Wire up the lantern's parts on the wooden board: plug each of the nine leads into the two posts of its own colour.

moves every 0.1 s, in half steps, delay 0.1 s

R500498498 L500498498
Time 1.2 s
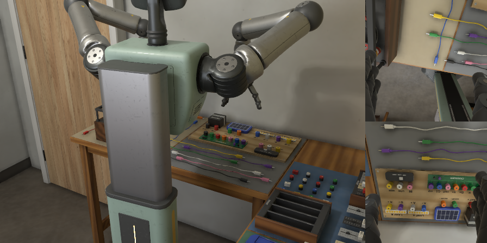C524 R558651634500600499408500540126t500425645i523574647m500574647r477574647e602553580 L456652669499600500592500460126t500576645i523426647m500426647r477426647e391547655

Li500498499r500498499
Li500490495r500490495
Li500486493r500486493
Li500480489r500480489
Li500485491r500485491
Li500487491r500487491
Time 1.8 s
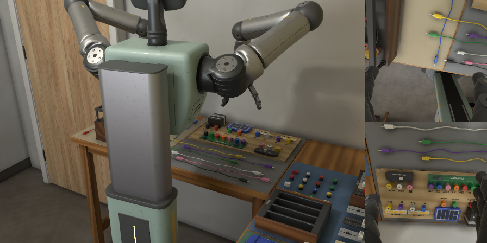C524 R558651634500600499408500540126t500425645i523574647m500574647r477574647e602553581 L456652669499600500592500460126t500576645i523406636m500426647r477406636e391547655

Li500491493r500491493
hold
hold
Ri500503499r500503499
Ri500511495r500511495
Ri500517491r500517491
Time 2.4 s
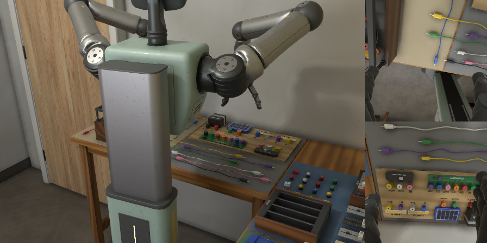C524 R558651634500600499408500540126t500425645i523577645m500574647r477577645e602553581 L456652669499600500592500460126t500576645i523398630m500426647r477398630e391547655

Ri500521487r500521487
Ri500516489r500516489
Ri500511492r500511492
Ri500507495r500507495
hold
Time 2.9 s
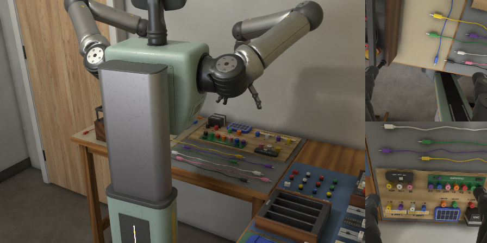C524 R558651634500600499408500540126t500424645i523600631m500574647r477600631e602553581 L456652669499600500592500460126t500576645i523398630m500426647r477398630e391547655

Ri500502498r500502498
Ri500501499r500501499
L498498498
Ri500503497r500503497 L494496501502498500500
L491494506504496499500
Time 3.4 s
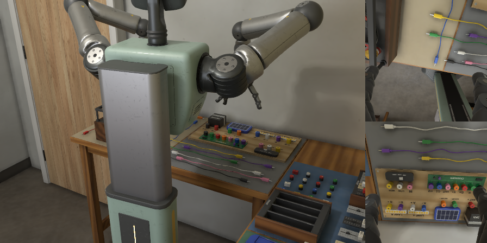C524 R558651634500600499408500540126t500424645i523601631m500574647r477601631e602553580 L456652669499600500592501460126t500576645i523398630m500426647r477398630e390548655

L487490508504496499500e496490491
L484488511504494499500e496484487
L480488514504494501500e491484485
L476486515506492501500e489488484
L475482517506490499500e484486479
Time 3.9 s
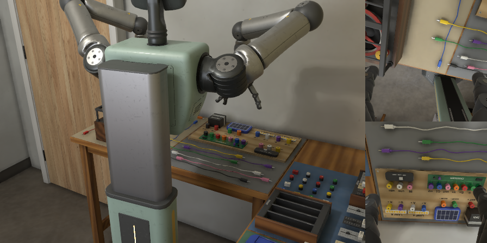C524 R558651634500600499408500540126t500424645i523600631m500574647r477600631e602553581 L451649673500600504594502466126t500576645i523398630m500426647r477398630e387544650

L471480520508490499500e482486477
L469480520508490499500e481486475
L467478518508488499500e479484471
L463476519509486496500e476486468
L461476519509486496500e474486466
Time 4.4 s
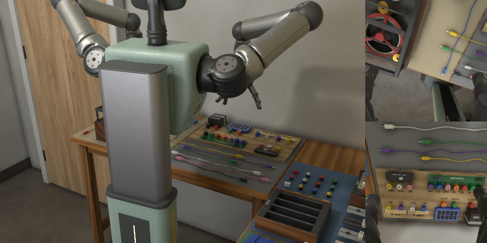C524 R558651634500600499408500540126t500424645i523600631m500574647r477600631e602553581 L442643679501599512597502476126t500576645i523398630m500426647r477398630e380541642

L459476520509484496500e473488464
L457476520509484494500e472492460
L457474518509484494500e470494459
L456474514509482492500e468496457
L457478512509482492500e468500457
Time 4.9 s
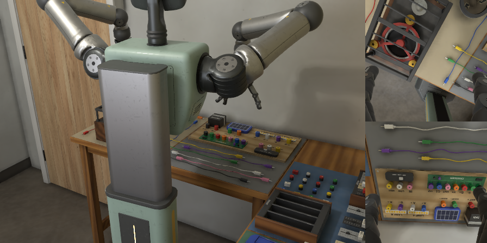C524 R558651634500600499408500540126t500424645i523600631m500574647r477600631e602553581 L431637685505598520600497491126t500576645i523398630m500426647r477398630e370539630

L457480510508482490500e467504455
L459480508508482488500e465508455
L463482507508484488500e463512456
L466486504508484486500e466518457
L468488504507484484500e466522457
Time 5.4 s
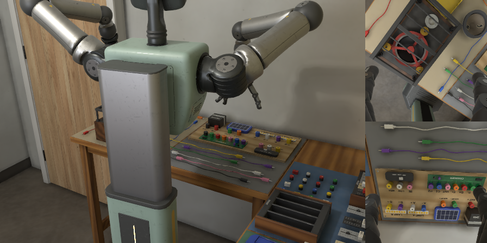C524 R557651634500600499408500540126t500424645i523600631m500574647r477600631e602554581 L421633688513595528599485507126t500576645i523398630m500426647r477398630e360543617

L472490503507484484500
L478492500507486482500
L484496499505488483500
L486498499505488483500e472538470
L492500499505488481500e471546473
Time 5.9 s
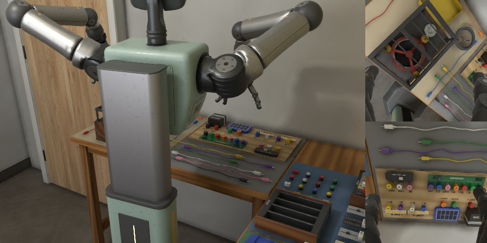C524 R557651634500600499408500540126t500424645i523600631m500574647r477600631e602554581 L415632689524590536593468518126t500576645i523398630m500426647r477398630e350552606

L498500500504490479500e474548478
L504500499505492481500e477548484
L510502500505494481500e479548487
L514504499505494481500e482550489
L516502499503496481500e482550493
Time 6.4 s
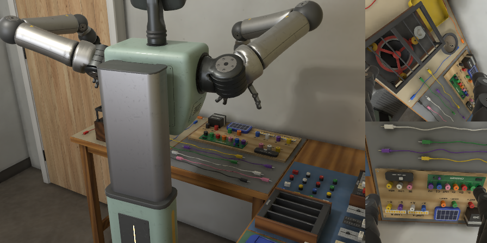C524 R557651634500600499408500540126t500424645i523600631m500574647r477600631e602554581 L417633690538583541584451523126t500576645i523398630m500426647r477398630e344565601

L522500500503498481500e486550499
L525500502503498481500e488548500
L527500501503500483500e490544502
L531498501503500483500e493542505
L533498500503500483500e495540507
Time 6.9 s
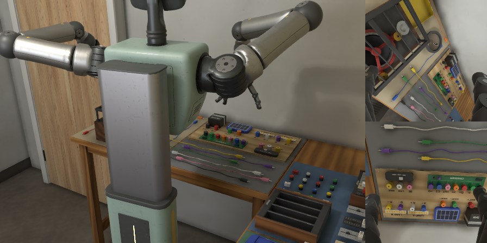C524 R557651634500600499408500540126t500424645i523600631m500574647r477600631e602553581 L424633691551574543574436523126t500576645i523398630m500426647r477398630e341577600

L533496500503502485500e498538511
L533494500504504487500e498536513
L533494500502504487500e499530514
L533494500502502487500e499530514
L530492499502502489500e501528514
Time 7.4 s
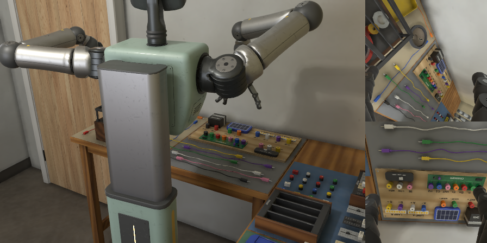C524 R557651634500600499408500540126t500424645i523600631m500574647r477600631e602553581 L433632692561566543565427520126t500576645i523398630m500426647r477398630e340587603

L528492499502504491500e503520516
L528492497502504491500e503518514
L526490499502502491500e503516514
L524492498503502493500e501516514
L520494496501504496500e504512513
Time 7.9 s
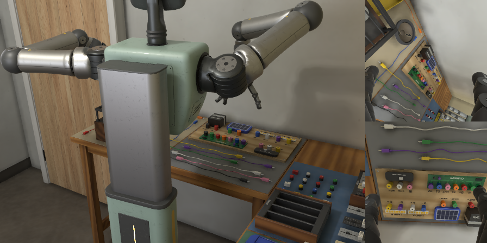C524 R557651634500600499408500540126t500424645i523600631m500574647r477600631e602553581 L440630692567561543560422517126t500576645i523398630m500426647r477398630e341592606

L518494497501504496500e503510514
L516492497501502496500e504510509
L514494497501502496500e502506510
L511496496e503508508
L508496497e502504510
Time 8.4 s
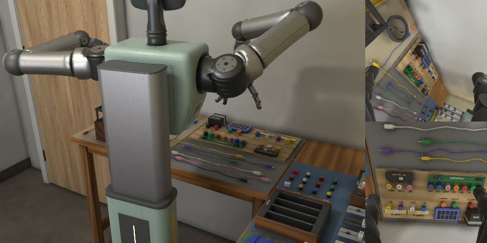C524 R557651634500600499408500540126t500424645i523601631m500574647r477601631e602553581 L444629692570558542558420515126t500576645i523398630m500426647r477398630e341594608

L506496497
hold
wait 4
L501496496
L501494496
hold
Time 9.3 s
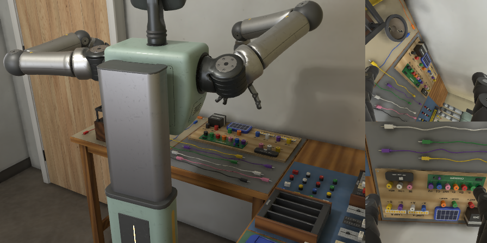C524 R557651634500600499408500540126t500424645i523601631m500574647r477601631e602553581 L445629692570558542558420515126t500576645i523398630m500426647r477398630e341594608

L501498496
hold
R500500498t500501500i500502498m500499500r500502498
R487506504500496502500t500505500m500495500
R470512514503490504500t500508500m500492500
R448524528503480506500t500510500m500490500
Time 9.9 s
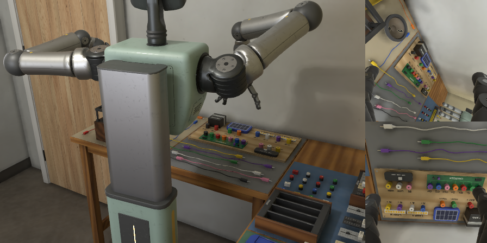C524 R555652636499600500407499538125t500428645i523600631m500570647r477600631e600554583 L445628692570558542558420515126t500576645i523398630m500426647r477398630e341594608

R426534540506472509500t500510500m500490500
R415538546506464509500t500509500m500490500e459522566
R411540549508458509500t500507499m500490499e451520568
R411540547510456508500t500506499m500489499e449522564
R413538546510456510500t500506500m500489500e450526558
